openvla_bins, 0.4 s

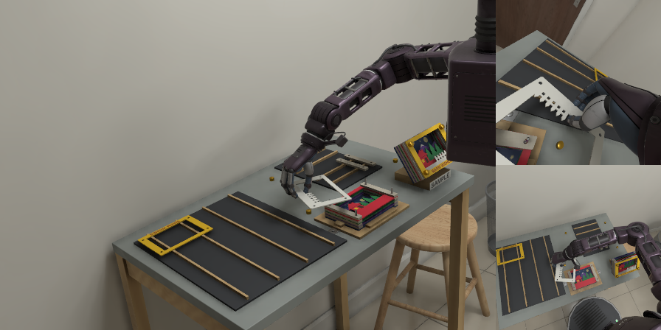R 132 68 1603, 10 94 32, -90 22 -37, 17, tips 13 25 105, 17 55 105, 3 54 105, -11 53 102, -23 51 92. Base. Camera 834, -11 -90 -42

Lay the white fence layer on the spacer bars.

147 127 123 121 74 104 8 128 128 128 128 128 128 128 128 128 128 128 128 128 128 128 128 128 128
